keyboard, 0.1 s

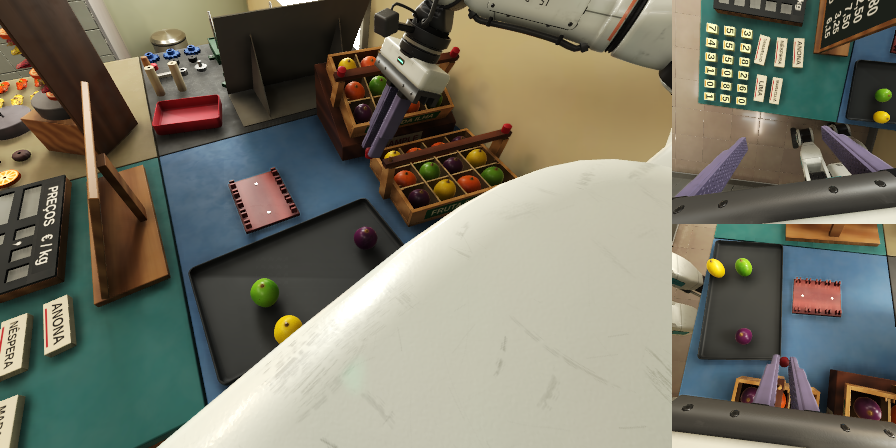R 69 367 470, -33 94 -13, -36 0 93, 16. L -381 236 -23, 0 100 0, 74 0 67, 128. Base. Head -42 52. Camera 515, 0 79 62, 100 0 0

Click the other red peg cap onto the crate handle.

R> d15 r1 w6 x16
